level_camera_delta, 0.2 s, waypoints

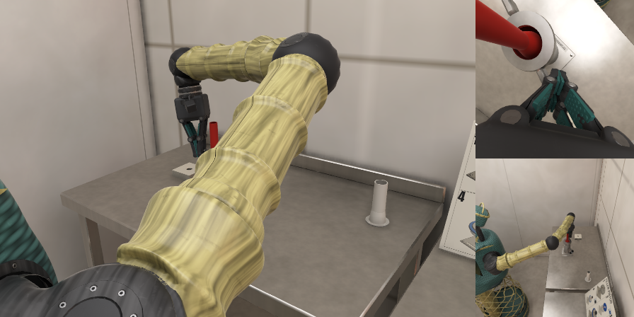R -117 388 1067, 11 98 -17, -97 15 21, 0. Base. Camera 545, -1 36 93, 100 3 0

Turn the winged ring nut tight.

R532501517497500509500 B500500500
